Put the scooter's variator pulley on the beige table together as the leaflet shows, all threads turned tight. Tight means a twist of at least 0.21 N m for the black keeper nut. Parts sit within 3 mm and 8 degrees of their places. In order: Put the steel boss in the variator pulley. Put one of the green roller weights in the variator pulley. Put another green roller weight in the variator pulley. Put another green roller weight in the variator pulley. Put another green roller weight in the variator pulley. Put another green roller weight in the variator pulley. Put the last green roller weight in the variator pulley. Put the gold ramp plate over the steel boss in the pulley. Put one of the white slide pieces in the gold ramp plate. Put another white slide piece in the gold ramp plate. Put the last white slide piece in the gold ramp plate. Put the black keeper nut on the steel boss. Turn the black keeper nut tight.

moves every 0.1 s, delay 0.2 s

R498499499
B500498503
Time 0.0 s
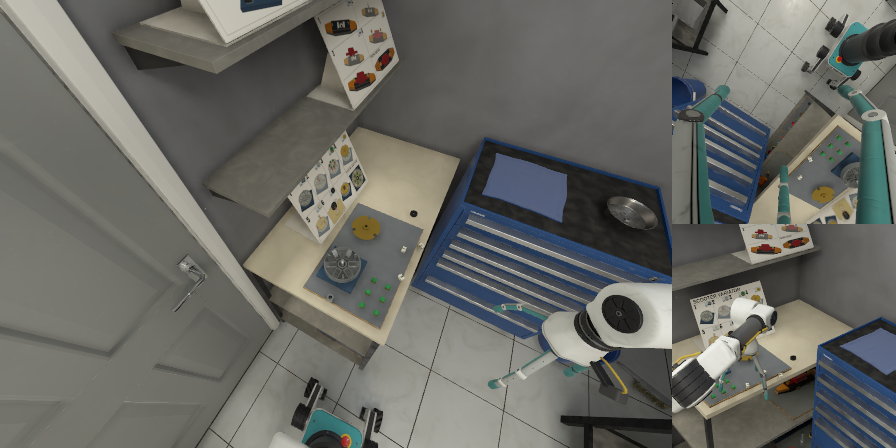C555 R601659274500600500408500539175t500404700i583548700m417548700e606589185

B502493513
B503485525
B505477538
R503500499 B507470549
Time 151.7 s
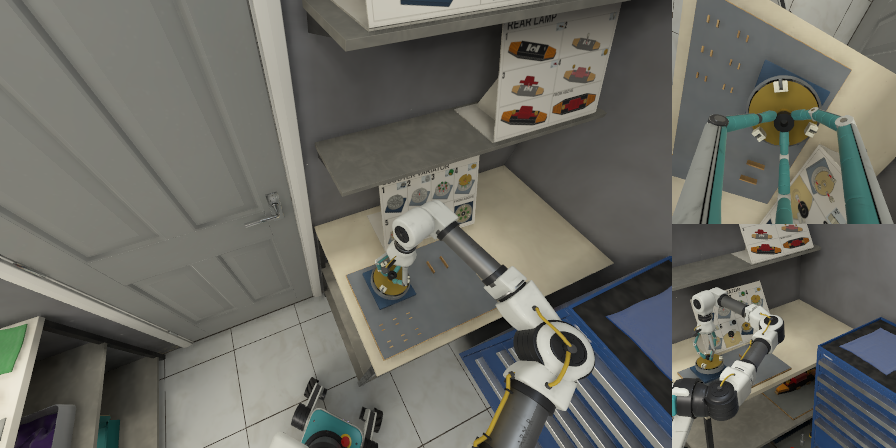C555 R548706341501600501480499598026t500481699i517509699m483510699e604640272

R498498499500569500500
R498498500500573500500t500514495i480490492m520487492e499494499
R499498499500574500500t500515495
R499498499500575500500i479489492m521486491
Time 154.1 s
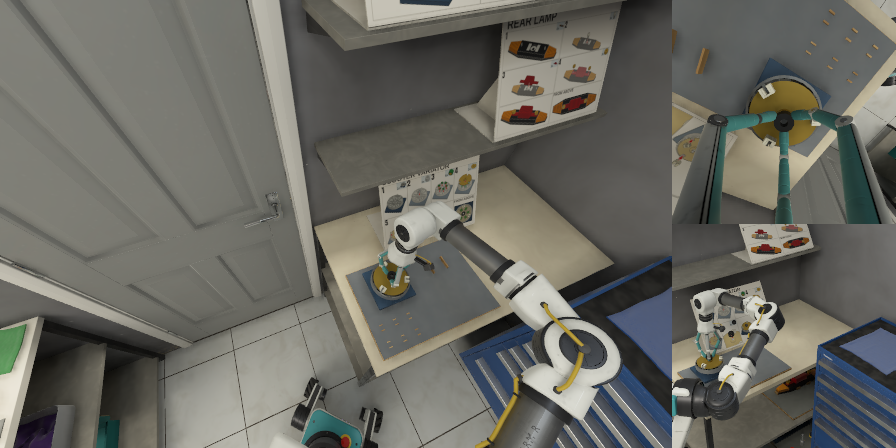C555 R548706341499600500402499483025t500481698i517509699m484509699e601623269

R498498499500566500500
R498498499500555500500
R498498499500537500500
hold
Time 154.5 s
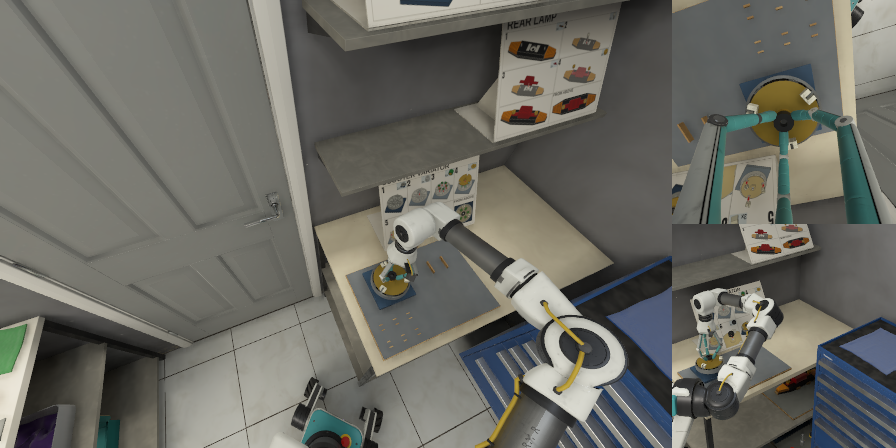C555 R548707341500600501415499553025t500481698i516509699m483509699e599619268

hold
hold
hold
hold
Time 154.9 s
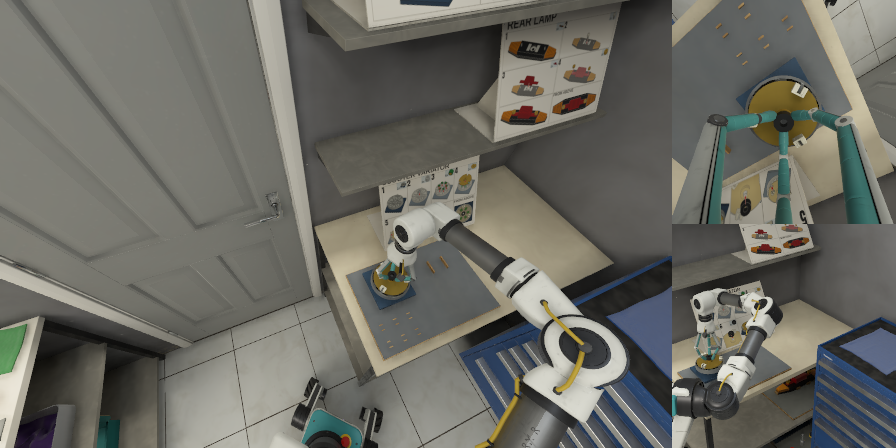C555 R548707341500600501426499567025t500481698i516509699m483509699e598618268

R498498499500498500500t500514496i482491493m519489493
R498498499500495500500t500505499i494497498m506496498
R498498499500484500500t500499500i501500500m499500500
R499498500500470500500t500499500i501501500m499501500
R499499500500453500500t500499500i502501500e505511502
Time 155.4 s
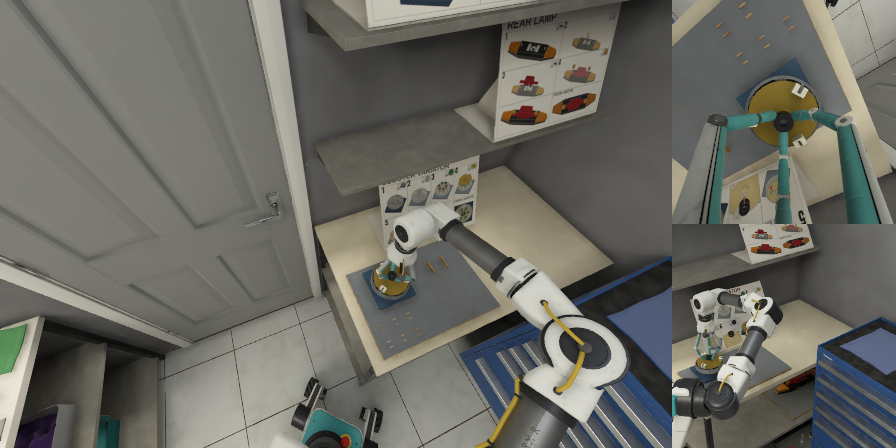C555 R548707341499600501422499563028t500479699i516510699m481509700e599618268

R499499500500440500500t500499500i502501500m499502500
R499499500500432500500t500498500
R499499499500428499500t500499499i501500500
R499499499500426500500i501500500
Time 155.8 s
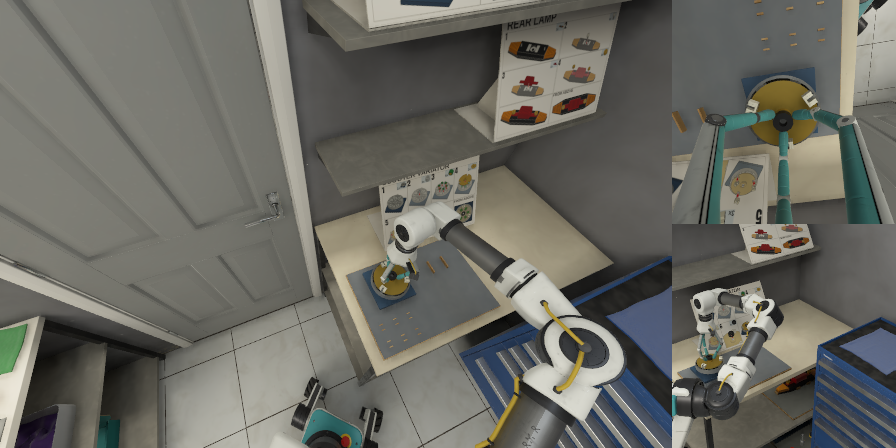C555 R548707342499600500401499511033t500477699i519511699m480511700e600622269

R499499499501425500500t500501500i502501500m499501500e504513504
R499499500500425500500t500499501i502501500
R499499500501425500500
R499499500501426500500
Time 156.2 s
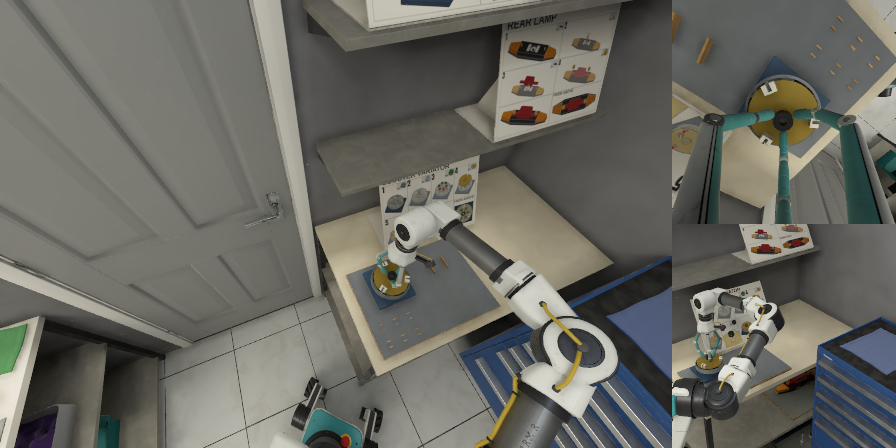C555 R548706341499600500423499436035t500476699i521512699m478512700e602626270

R499499499500426500500
R499499499500426499500
R498499499500425499500e500510504
R498499499500425500500
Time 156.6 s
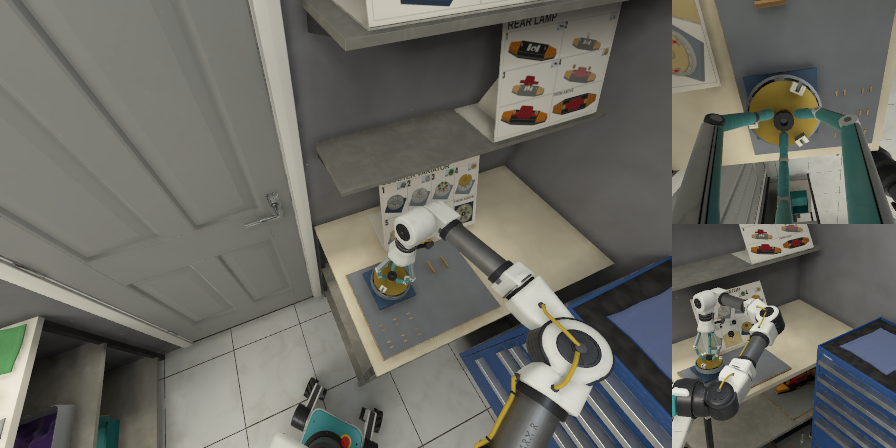C555 R548706341499600499493499400036t500476699i521512699m478512700e602630271

R498498500500425500500
R499499499500426500500
R499499500500426500500e502509501
R499499499500425500500
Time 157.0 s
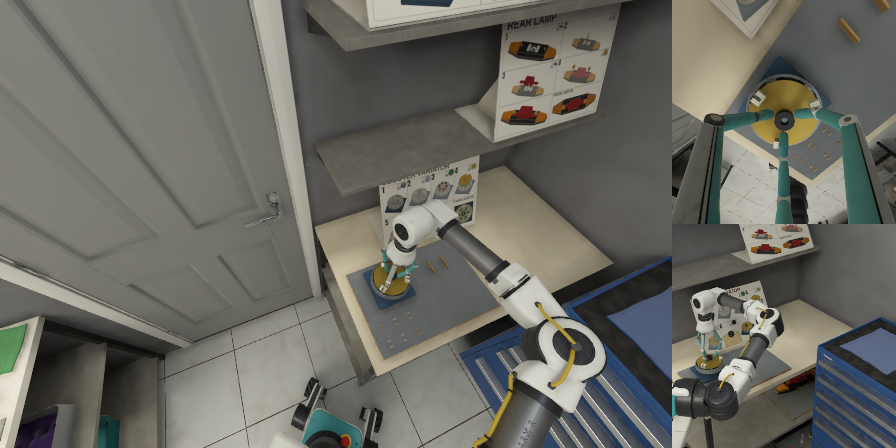C555 R548707341500600499567499426036t500476699i521512699m478512700e603633272

R499499499500425500500
R499499499500425500500
R499499500500426500500
R498499500500426500500e502506500
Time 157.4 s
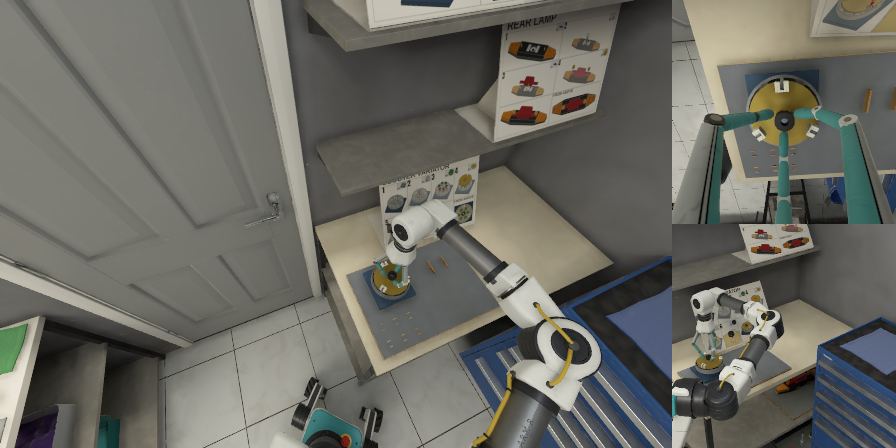C555 R549707341501600499600499498036t500476699i521512699m478512700e603635272

R498499499500425500500
R499499499500425500500
R499498499500425500500
R499499499500426500500
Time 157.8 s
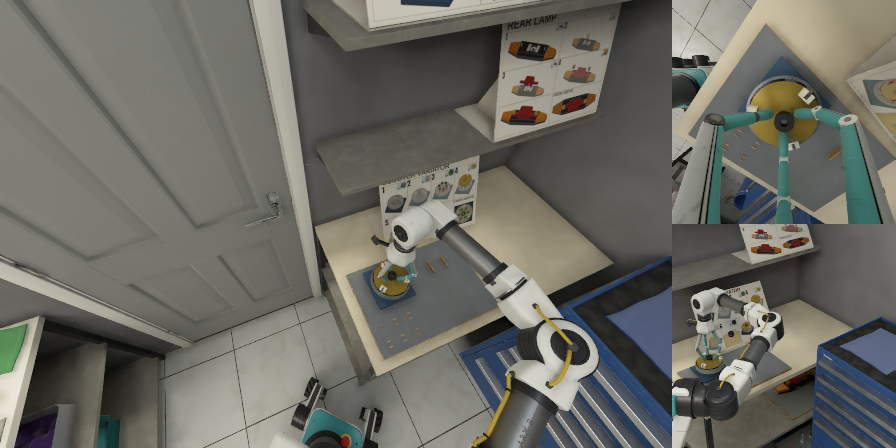C555 R548707341501600500571499571036t500476699i521512699m478512700e604637272

R498499499500427500500
R498499499500434500500
R499499499500445500500e501504500
R499499500500463500500
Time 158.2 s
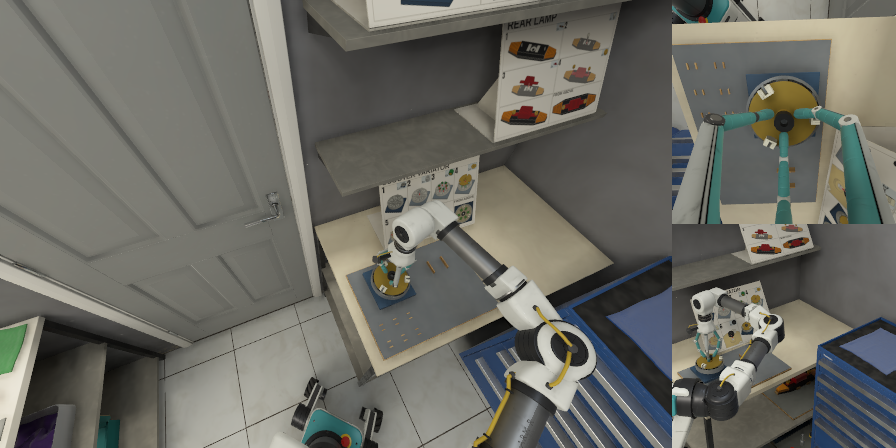C555 R548707341500600501500499600036t500476699i521512699m478512700e605640272

hold
hold
hold
hold
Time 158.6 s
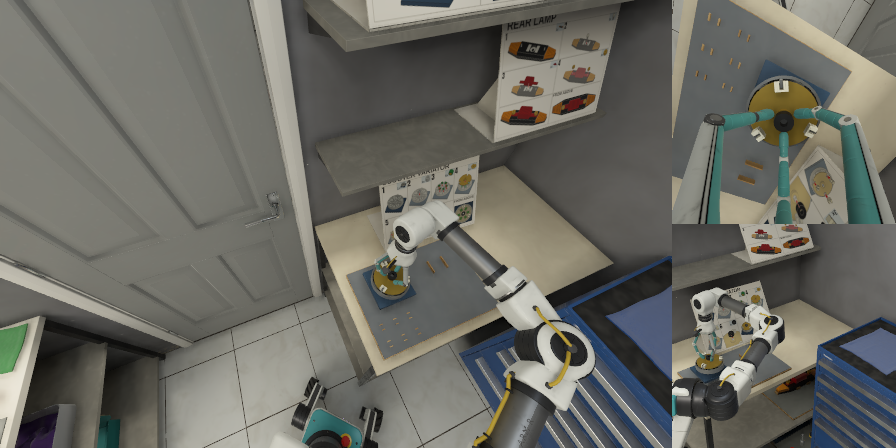C555 R549707342500600501468499595036t500476699i521512699m478512700e605640272

hold
Rt500502500i498499500m503499499
Rt500504500i496498500m505497499
Rt500504500m505498500
Rt500504500i496498500m504498500
Rt500499500i496498500m499501500
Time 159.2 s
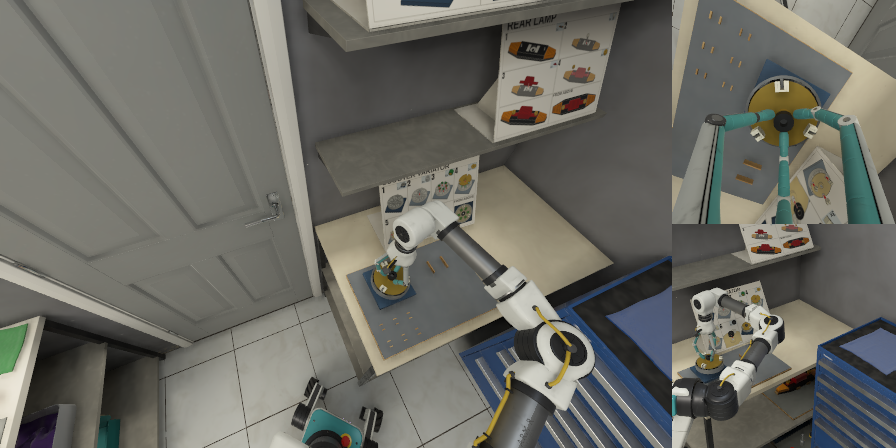C555 R549707342500600501468499595030t500479699i518511699m481511699e605640272

Rt500503499i496497498m505497498
Rt500511497i488493495m514492495
Rt500514496i483490494m518490494
R499498499500502500500
R498498499500514500500
R498498499500528500500i484491494
R498498499500546499500i483491494m516490494
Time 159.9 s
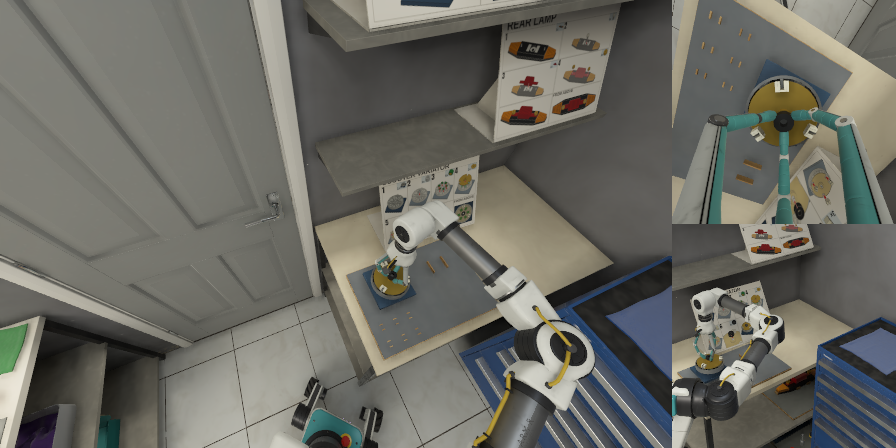C555 R549707342500600501469499595026t500481699i516509699m483510699e605640272

R498498499500560499500
R498498499500569500500
R499499499500573500500e499493499
R499499499500575500500
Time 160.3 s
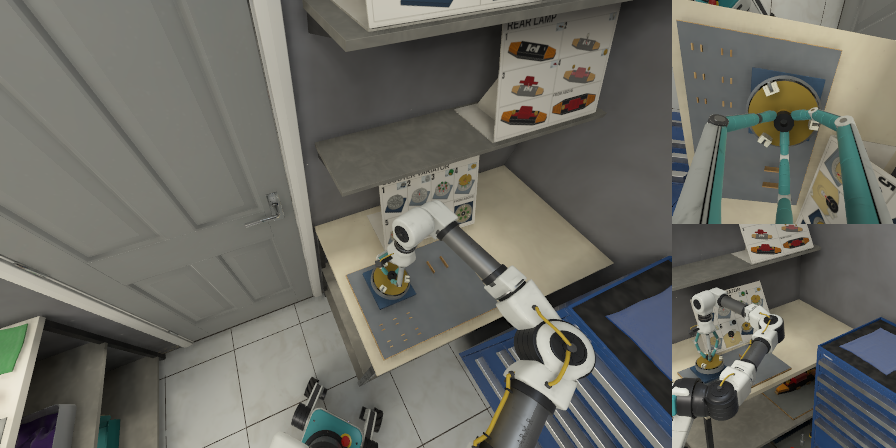C555 R548707342501600500518499598026t500481699i516509699m483511699e604639272

R498498499500575500500t500514496i480490493m518487493
R498498499500575500500t500516495i478489491m521486492
R499498499500575500500t500517494i475487490m523484490
R499498499500575500500
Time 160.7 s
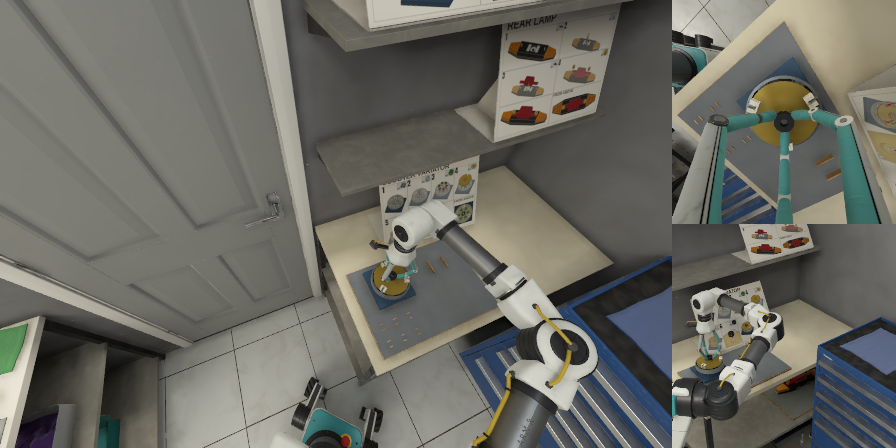C555 R548707342501600500583500556026t500481699i516510699m483511699e604637272

R499498499500575500500e499493499
R499498499500576500500
R498498499500576500500
R498498499500576500500
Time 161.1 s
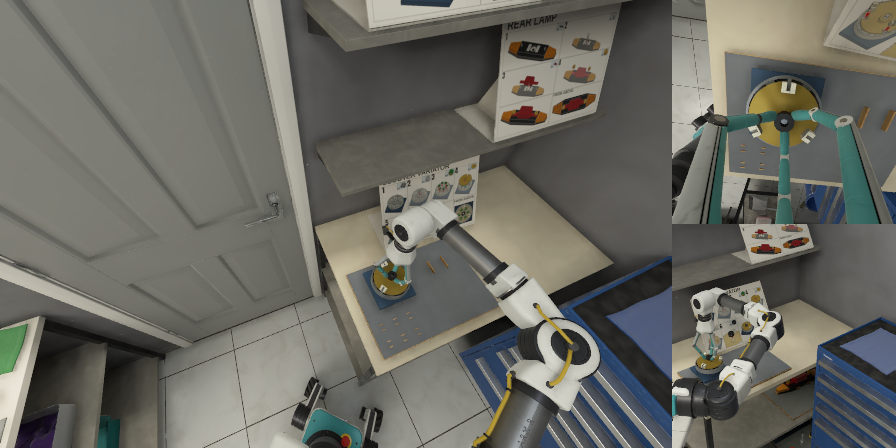C555 R548707341500600499598500478025t500481699i516510699m484511699e603635272

R498498499500575500500e498492499
R498498499500575500500
R498498499500575500500
R498498499500575500500
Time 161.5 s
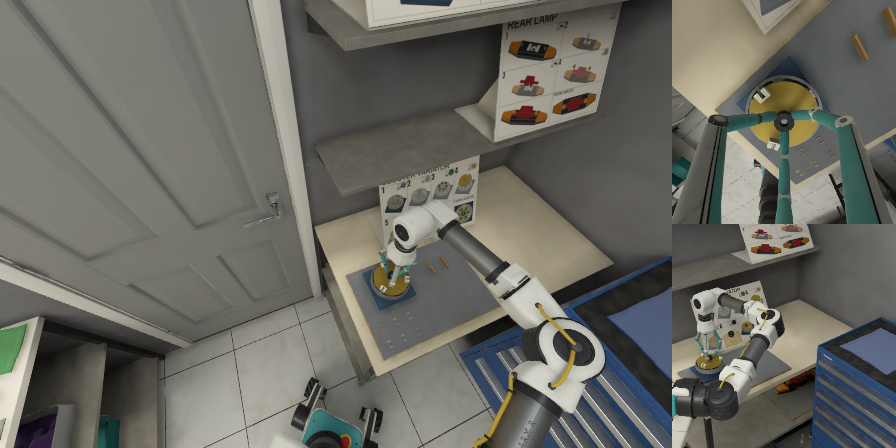C555 R548707341500600499551499414025t500481699i516509699m484510699e603632271

R498498499500575500500e499491497
R498498499500575500500
R498498499500575500500
R498498499500576500500t500515496i478491492m519488493
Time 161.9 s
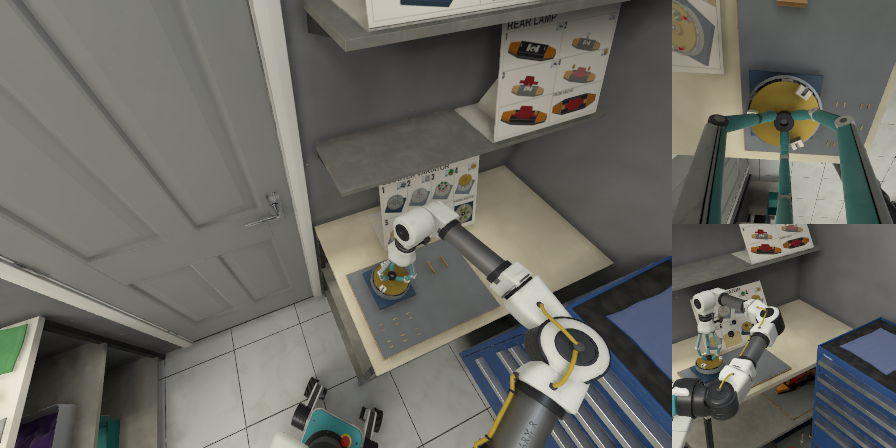C555 R548707341499600499472499404025t500481699i517509699m484510699e602629270

R498498499500576500500t500517494i476489490m521486491e497488497
R498498499500575500500t500518494i475489490m522485491
R498498499500575500500t500512496i482493493m515490494
R498499499500575500500t500513496i481492493m517489494
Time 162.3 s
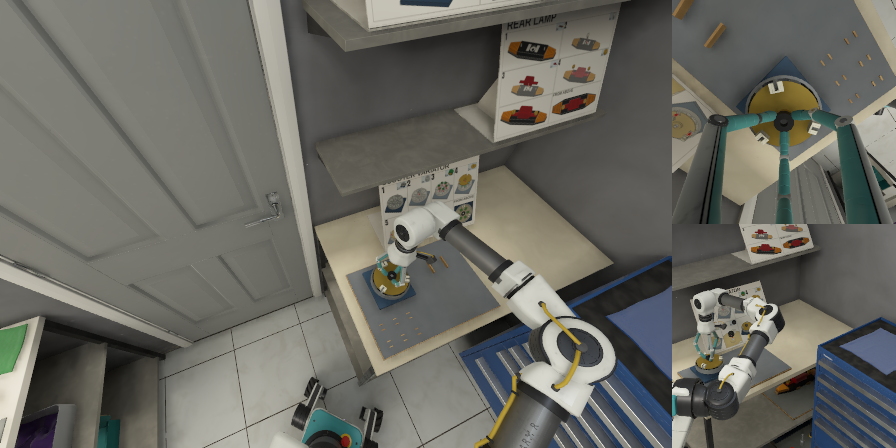C555 R548707342499600500411499455025t500481699i516509699m484510699e601625270

R498498499500574500500t500512496i483492494m516490494e493487499
R498498500500566500500
R498498500500555500500
R499498499500537500500
